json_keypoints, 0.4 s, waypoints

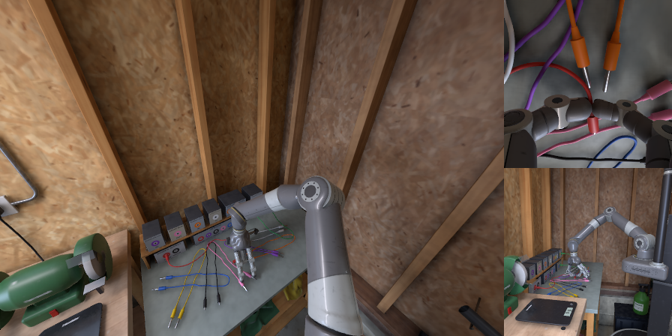R 556 152 18, -12 3 -99, -95 -30 11, 0, tips 0 -8 158, 30 110 168, 0 14 160, -30 110 167. Base. Camera 30 147 846, 86 -9 -50, -11 -99 0
{"arm": {"points": [571.2, 148.4, 136.7, 565.7, 155.3, 16.7, 546.8, 149.4, 18.8], "thumb": [0.0, -8.3, 157.5], "index": [30.3, 109.9, 167.5], "middle": [0.0, 14.1, 159.6], "ring": [-30.3, 110.4, 167.1]}, "base": [0.0, 0.0, 0.000]}

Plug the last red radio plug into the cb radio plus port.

{"arm": {"points": [557.2, 176.5, 173.6, 554.3, 182.3, 53.4, 533.7, 180.9, 55.6], "thumb": [0.0, -6.2, 156.0], "index": [30.3, 108.9, 167.8], "middle": [0.0, 10.0, 158.0], "ring": [-30.3, 111.0, 167.8]}, "base": [0.4, 0.0, 0.000]}
